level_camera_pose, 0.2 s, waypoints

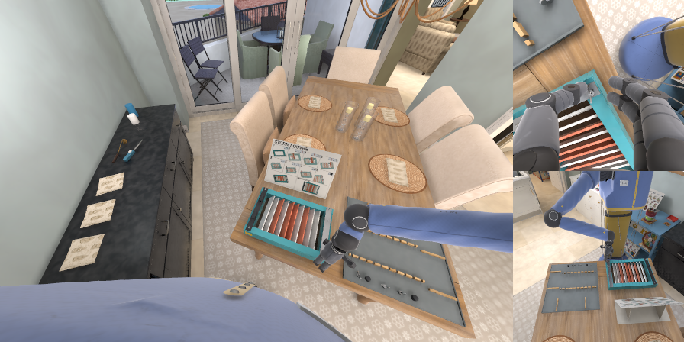R 313 882 217, 1 100 0, -78 1 -62, 34, tips 0 -31 177, 15 26 178, -15 26 178. Base. Camera 975, 0 76 65, 100 1 0
R578721304501600500422501438034t500500500i500500500m500500500 B500500500

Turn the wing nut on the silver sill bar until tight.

R575721300501600500422500438034
